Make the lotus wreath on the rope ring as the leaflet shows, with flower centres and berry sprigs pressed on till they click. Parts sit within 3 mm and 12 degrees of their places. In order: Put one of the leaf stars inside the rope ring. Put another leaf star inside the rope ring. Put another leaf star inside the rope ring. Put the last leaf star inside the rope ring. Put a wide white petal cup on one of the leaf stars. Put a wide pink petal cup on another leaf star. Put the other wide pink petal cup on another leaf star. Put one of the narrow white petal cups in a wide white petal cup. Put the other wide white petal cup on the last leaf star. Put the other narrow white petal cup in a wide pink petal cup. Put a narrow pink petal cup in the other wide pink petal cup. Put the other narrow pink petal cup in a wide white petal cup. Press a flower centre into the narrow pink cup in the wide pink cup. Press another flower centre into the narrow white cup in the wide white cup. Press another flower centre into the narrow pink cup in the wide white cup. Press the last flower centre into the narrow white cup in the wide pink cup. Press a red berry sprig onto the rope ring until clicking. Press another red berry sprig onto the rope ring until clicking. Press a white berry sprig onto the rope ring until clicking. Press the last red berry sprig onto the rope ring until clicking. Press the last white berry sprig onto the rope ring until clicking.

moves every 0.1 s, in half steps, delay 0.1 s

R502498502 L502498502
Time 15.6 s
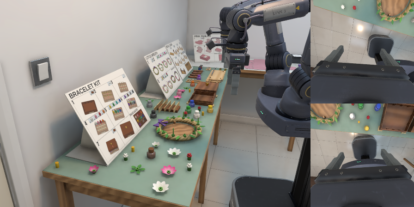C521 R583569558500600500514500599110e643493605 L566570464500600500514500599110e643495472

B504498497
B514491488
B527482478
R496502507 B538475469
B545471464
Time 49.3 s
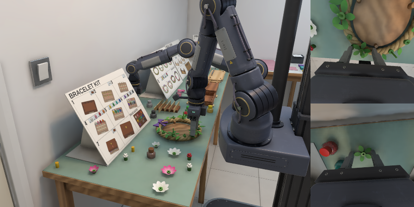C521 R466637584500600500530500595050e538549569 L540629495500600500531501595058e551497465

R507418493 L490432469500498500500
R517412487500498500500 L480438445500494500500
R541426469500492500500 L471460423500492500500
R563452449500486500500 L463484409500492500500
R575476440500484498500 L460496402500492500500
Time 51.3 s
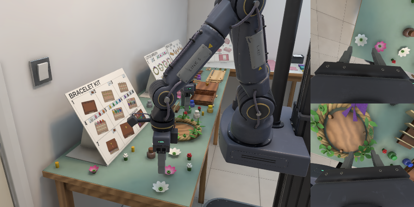C521 R536616526500600500477500597051e581497552 L504615410500600501506499600058e554498423

R562502453500486500500
R540506471498492500500
R521504488
R507500497
R502498500500500500500
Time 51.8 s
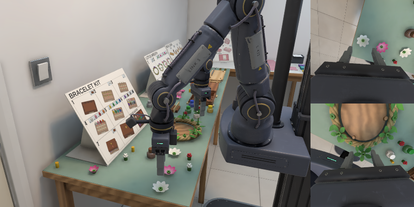C521 R548617517500600500469500595051e583495549 L504615410500600501506499600058e554498423

hold
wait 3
R500500502 L502498502
hold
hold
hold
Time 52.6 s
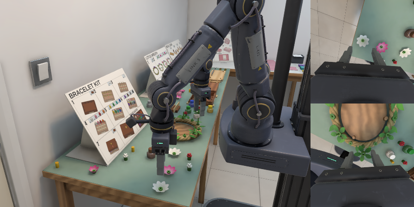C521 R548617517500600500469500595051e583495549 L504615410500600501506499600058e554498423

R504514501
R504526501
R502524500
R502518500
R502514500 L504496501
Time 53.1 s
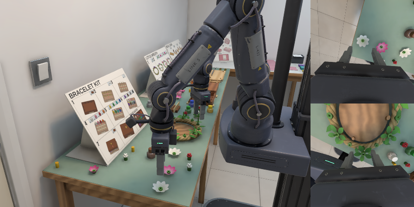C521 R548622517500600500469500595051e579497546 L504615410500600501506499600058e554498423

R502510500
R504506503
hold
R502500500
R502498500
R502500500 L502502502
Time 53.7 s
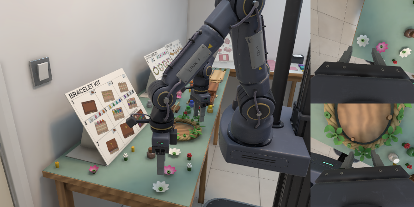C521 R548623517500600500469500595051e577498545 L504615410500600501506499600058e554498423

R502512500 L501518504
R502524500 L499536504
R502528500 L500552502
R502524502 L502560502
R504514503 L502556502
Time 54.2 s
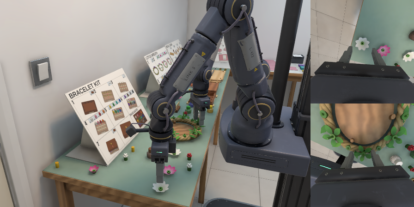C521 R548628516500600500469500595051e573500542 L503624411500600501506499600058e548500423

L502548502
L502536500
R502500500 L504524501
L502512502
hold
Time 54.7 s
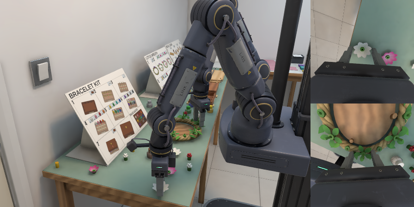C521 R548630517500600500469500595051e572500541 L504635411500600501506499600058e537506422

L502498500
R502500500500500500510 L504498501498498500497
R502500500500500500507 L504498501498498500496
hold
hold
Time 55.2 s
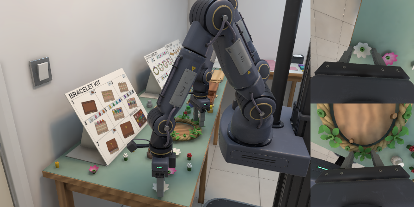C521 R548630517500600500469500595058e572501541 L504635411500600500505500600054e537507423

L502498500500502502497
hold
L502498502500500500497
hold
hold
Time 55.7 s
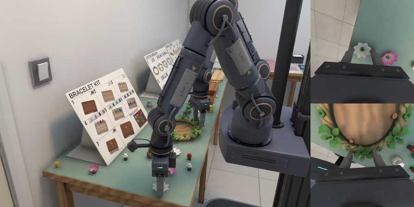C521 R548630517500600500469500595058e572501541 L504635411500600500506500600050e537507423

L502498500
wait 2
R502474502 L502470500
R500446508 L502438502
R498434530500506500500 L508414512
R493436556500512500500 L513406525
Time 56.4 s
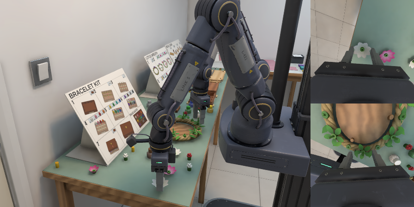C521 R548624517500600500469500595058e577498545 L503629411500600500506500600050e542503423

R488458579500514500500 L525428556500504500500
R485484593500518500500 L536462583500508500500
R484498601500520500500 L542484596500510500500
R484500601500520500500 L545494601500510500500
R484498601502520500500 L545500601500510498500
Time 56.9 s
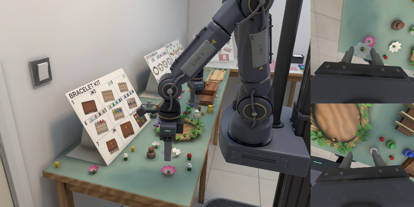C521 R544615541500600499485501599058e589495562 L512614430499600499511501599050e563495424

R483498603502520500500 L547500603502510498500
R484500601502520500500 L545498601502508500500
R484500599502520500500 L545498599502508500500
R484498599500520500500 L545500601502510500500
R484498599500518500500 L543500600500510500500
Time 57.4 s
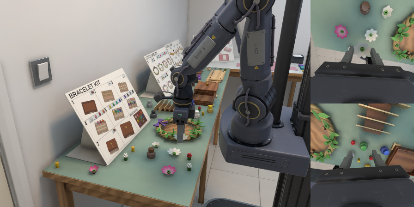C521 R539615567500600500503500600058e591497569 L523614455500600500519501598050e563494427

R484500601502518500500 L545500603500508498500
R484500601502520500500 L547500603502508498500
R485498597500520500500 L543500600502510500500
R484498599502520500500 L542500596502508498500
R484500601502520502500 L535504578502506498500
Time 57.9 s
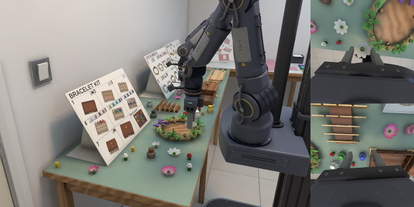C521 R535615594500600499521501598058e588501577 L535614482499600499528501596050e558493441

R485504597500520500500 L524506554502504498500
R485522587502518500500 L513504527
R489544565502512500500
R494550538502508500500 L500500500
R498542512
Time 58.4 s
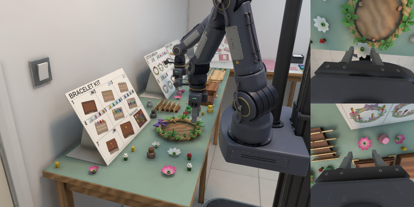C521 R531620619500600499537500593058e580510586 L541615495500600500531500595050e556493451

R500522498
hold
hold
hold
hold
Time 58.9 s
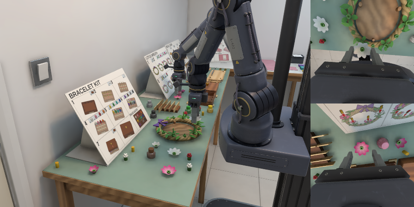C521 R531626621500600500538500592058e577513588 L541615495500600500531500595050e556493451

hold
R501498496 L501498496
L501500496
L501500496
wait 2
R498518498500498500500 L500512498
R498540498500496500500 L500524498
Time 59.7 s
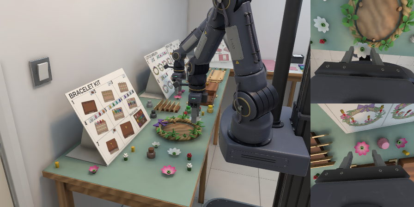C521 R531627621500600500538500592058e576514588 L540615495500600500531500595050e555494452

R498542500 L500524498
R500532498 L502518498
R501516496500500502500 L502514498
L502512498
hold
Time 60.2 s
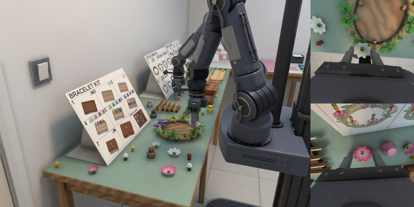C521 R530635620500600500537500593058e573518591 L540621495500600500531500595050e553495456

hold
hold
R502498500500500500497 L500508498
L500518498
L502520498
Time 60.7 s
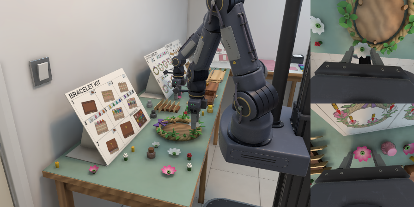C521 R530635620500600500537500593058e573518591 L540622495500600500531500595050e552495458

L502516498500500500509
R503498496500500500497 L500510498
L500502498
R500498498500500500497
hold
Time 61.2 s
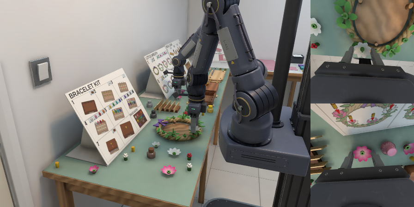C521 R530636620500600500537501593052e573518591 L540626495500600500531500595058e550497462

hold
hold
hold
R502468498 L499472494
R503438496500500500497 L493448482
R503414486502500500496 L481448451500504502500
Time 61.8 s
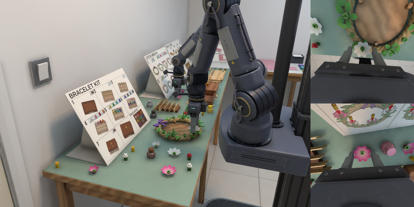C521 R530633621500600499537501593050e574517590 L540624495500600500531500595059e552496459

R504408470500500500508 L466460424500508500500
R510428439 L457478408500510500500
R518462410500498498500 L457494402500510500500
R521484396500498498508 L457500402500510500500
R520494392500498500500 L455500399500510502500
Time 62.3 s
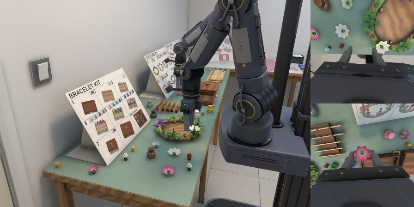C521 R532614608500600500536500593048e585504580 L531615475500600500538500593059e558494436

R520498390 L453498399498510502500
R522500392498498500500 L455498401498510500500
R522500390 L455500401498510500500
R520498392500498500500 L456504403498508502500
R521498394500498500500 L458522412500508502500
